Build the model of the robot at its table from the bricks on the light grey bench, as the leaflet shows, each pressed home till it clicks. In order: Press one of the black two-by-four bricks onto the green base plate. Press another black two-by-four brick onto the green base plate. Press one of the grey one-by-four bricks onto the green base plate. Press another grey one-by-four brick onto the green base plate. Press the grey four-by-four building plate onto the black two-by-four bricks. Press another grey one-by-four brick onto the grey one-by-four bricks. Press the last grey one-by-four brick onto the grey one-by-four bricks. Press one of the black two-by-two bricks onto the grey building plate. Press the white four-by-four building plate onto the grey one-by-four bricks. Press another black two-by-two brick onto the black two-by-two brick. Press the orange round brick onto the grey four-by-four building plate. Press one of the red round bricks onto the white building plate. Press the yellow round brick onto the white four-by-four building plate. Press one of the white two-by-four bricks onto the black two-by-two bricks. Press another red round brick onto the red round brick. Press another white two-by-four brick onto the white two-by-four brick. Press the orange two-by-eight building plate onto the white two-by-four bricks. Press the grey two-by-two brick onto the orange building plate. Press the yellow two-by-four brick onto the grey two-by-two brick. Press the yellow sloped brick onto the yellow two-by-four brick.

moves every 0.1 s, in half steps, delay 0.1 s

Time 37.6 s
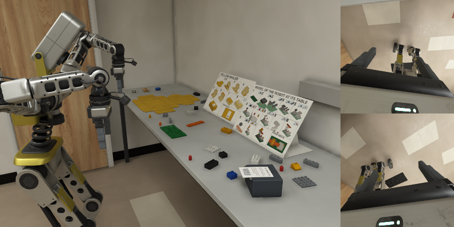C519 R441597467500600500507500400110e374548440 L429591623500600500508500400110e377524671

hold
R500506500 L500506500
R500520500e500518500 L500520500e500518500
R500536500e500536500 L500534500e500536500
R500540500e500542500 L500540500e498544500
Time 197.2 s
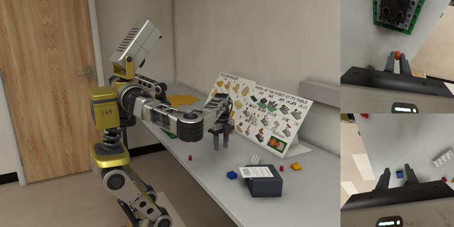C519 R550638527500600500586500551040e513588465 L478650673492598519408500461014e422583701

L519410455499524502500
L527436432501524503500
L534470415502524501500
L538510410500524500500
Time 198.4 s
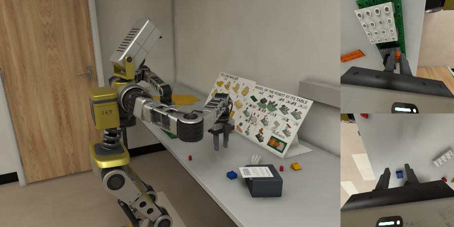C519 R550638527500600500586500551040e513588465 L490650646500598521400500500014e454580695

L500500500
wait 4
L501506503
L501512503
L500512500
L500512500
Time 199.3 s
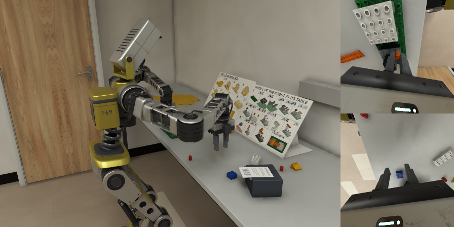C519 R550638527500600500586500551040e513588465 L490651646500598521400500500014e454581695

L500512500
L499512502
L499512502
L499514502
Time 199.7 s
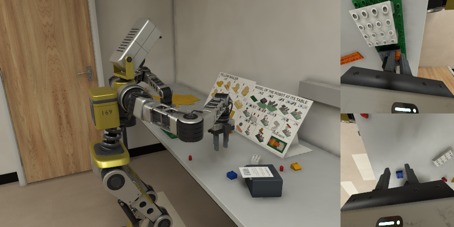C519 R550638527500600500586500551040e513588465 L490653646500598521400500500014e454582695

hold
hold
L499508502
L500502500500500500511
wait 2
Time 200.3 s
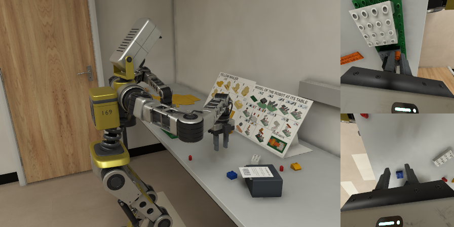C519 R550639527500600500586500551040e513588465 L490653646500598521400500500014e454582695

L500500500
hold
hold
L500474496
L504452486497498501500
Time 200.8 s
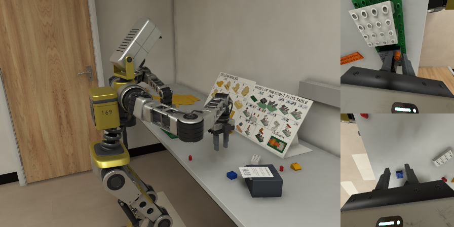C519 R550638527500600500586500551040e513588465 L490654646500598521400500500025e454582695

L514456452493498500500
L523474415487498501511
L528486395487498501500e584494449
L529492391486498500500e582496441
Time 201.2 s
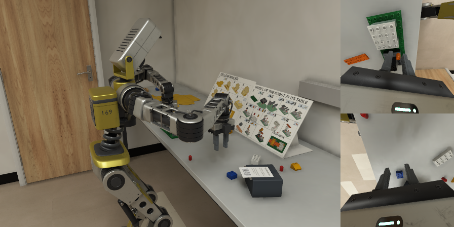C519 R550638527500600500586500551040e513588465 L493645636500599516400500499034e462579691

L527496389486498500500
L527498389486498500500
L530500389486498500500
L530500389485498498500
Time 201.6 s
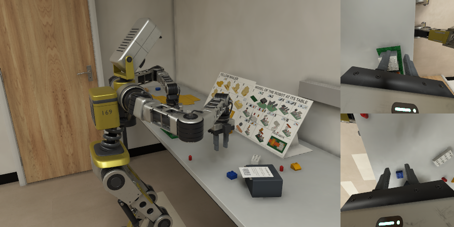C519 R550638527500600500586500551040e513588465 L500644612499600507400499497036e479580677

L529500391485498498500
L529498391486498500500e545512422
L529500391486498500500e538508420
L529500391485498498500
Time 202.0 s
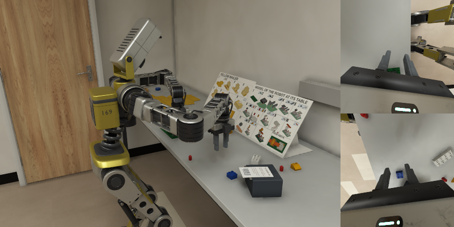C519 R550638527500600500586500551040e513588465 L507644588500600496400499496036e491583661

L532502390485498498500
L531504392485498498500
L529508398487498499500
L526514410487498499500
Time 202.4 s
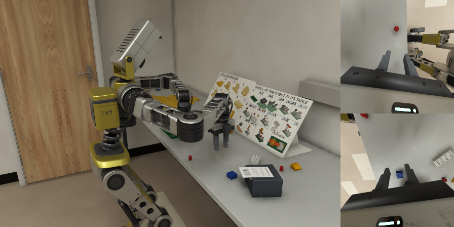C519 R550638527500600500586500551040e513588465 L514644564500599486400500494036e498587643

L518524441
L510532473495498497500
L503524492497500498500
hold
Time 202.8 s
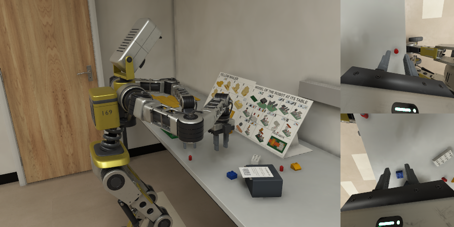C519 R550638527500600500586500551040e513588465 L517649550501598480400500493036e499591632

hold
L502500501
L502504501
L501528503e499506502
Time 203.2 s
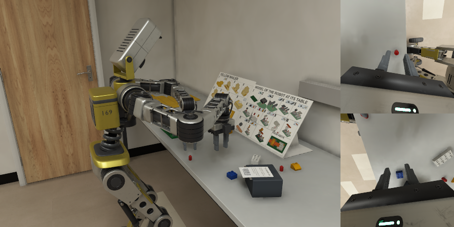C519 R550638527500600500586500551040e513588465 L518650550502598479400500493036e499592632

L500550504
L501552503
L502542501
L500524500
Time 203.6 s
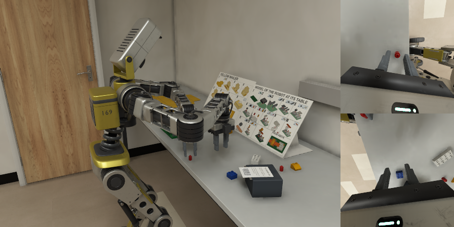C519 R550638527500600500586500551040e513588465 L518659551501598479400500493036e498595632

hold
hold
L500500500500500500464
hold
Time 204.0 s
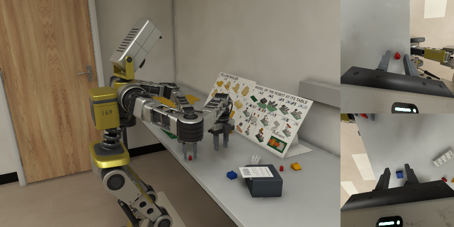C519 R550638527500600500586500551040e513588465 L518661551502598479400500493036e498597632

hold
hold
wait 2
L497478508
L496458521
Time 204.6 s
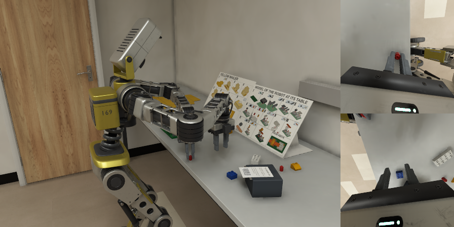C519 R550638527500600500586500551040e513588465 L518661551501598479400500493014e498597632

L491458551
L484466578500502500500
L482472593e483478591
L480476596502502501500e476480591
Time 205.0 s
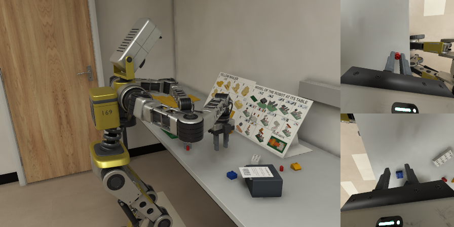C519 R550638527500600500586500551040e513588465 L515652564502598479400501494014e497593643

L479480598502504501500e467482593
L479482600e460486590
L479482600e451488589
L479482600501502503500e444486585
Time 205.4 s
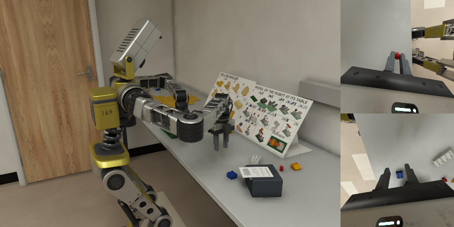C519 R550638527500600500586500551040e513588465 L510648585502598479400501495014e490589663

L479482600e438484584
Re498510499 L482484600500504500500e431484579
L480484599e424488572
Re502490501 L479482600
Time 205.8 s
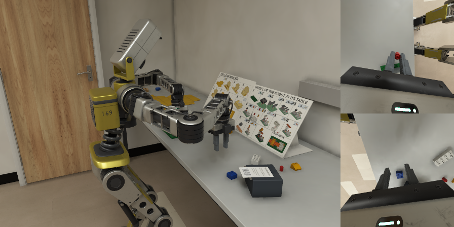C519 R550638527500600500586500551040e513589465 L506644606501598479400501498014e475586681

L479488600502502501500
L481488597
L481498590502502501500
L484504578
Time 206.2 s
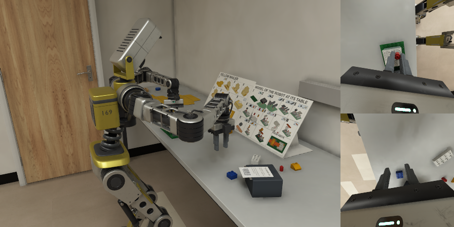C519 R550638527500600500586500551040e513588465 L500641628501598479400500499014e456584694

L492518547500502500500
L498528518
L501522503
L500508500
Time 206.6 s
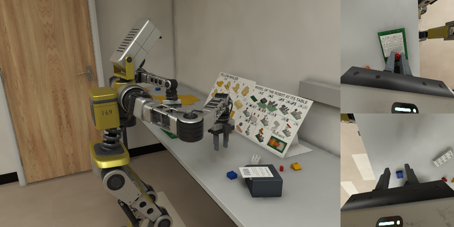C519 R550638527500600500586500551040e513588465 L499645636500598479400500500014e446585698

hold
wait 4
L500506500
L499512497
L499514497
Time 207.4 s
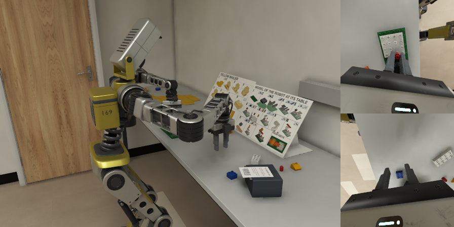C519 R550638527500600500586500551040e513588465 L499646636500598479400500500014e446586698

L500512500
L500510500
L499512502
L499514502
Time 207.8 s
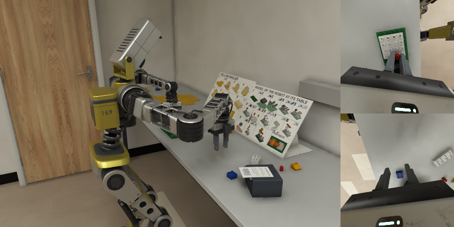C519 R550638527500600500586500551040e513588465 L498648636500598479400500500014e446587697

L499514502
hold
hold
L500508500502500501500
L500504500502500501510
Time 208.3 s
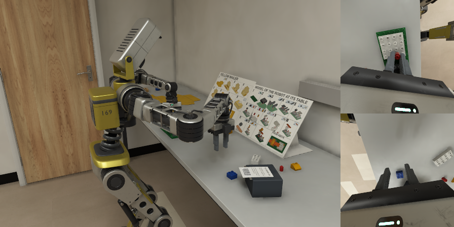C519 R550638527500600500586500551040e513588465 L498649636501598479400501500014e446587697

L500502500
hold
hold
hold
